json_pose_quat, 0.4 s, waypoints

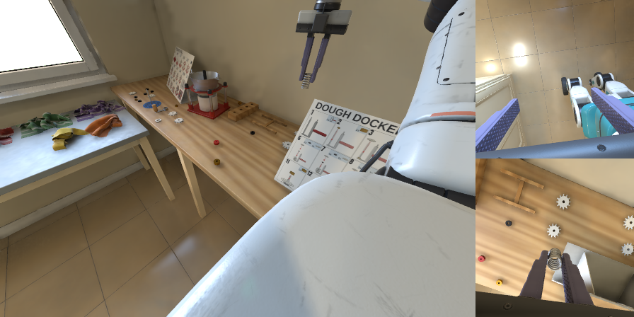R 363 -640 302, 0 0 -100, -98 -22 0, 25. L 256 270 308, 0 0 -100, 0 -100 0, 128. Base. Head -46 43. Camera 126 -59 467, 51 -52 -68, -72 -70 0
{"right": {"position": [0.363, -0.640, 0.302], "rotation": [0.000, -0.780, 0.626, 0.000], "gripper": 0.025}, "left": {"position": [0.256, 0.270, 0.308], "rotation": [0.000, 1.000, 0.000, 0.001], "gripper": 0.128}, "base": [0.000, 0.000, 0.000], "head": [-0.798, 0.750]}

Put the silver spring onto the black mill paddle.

{"right": {"position": [0.365, -0.640, 0.302], "rotation": [0.000, -0.780, 0.626, 0.001], "gripper": 0.020}, "left": {"position": [0.257, 0.270, 0.308], "rotation": [0.000, 1.000, 0.000, 0.000]}, "base": [0.100, 0.000, -0.003], "head": [-0.797, 0.750]}
